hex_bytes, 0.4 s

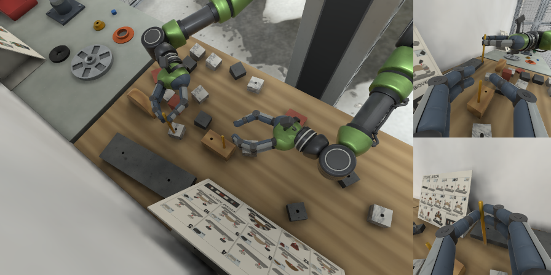R -175 545 315, -14 9 -99, -99 0 14, 4, tips 0 -11 146, 12 10 147, -12 10 147. L 11 582 276, -99 9 14, 14 0 99, 25, tips 0 22 146, 12 -21 147, -12 -21 147. Base. Camera 739, -12 91 41, 99 13 0

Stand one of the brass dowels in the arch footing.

6727FA821800800800FFF8008008008008008008008008006687FF81F800800800CBC800800800800800800800800800800800800
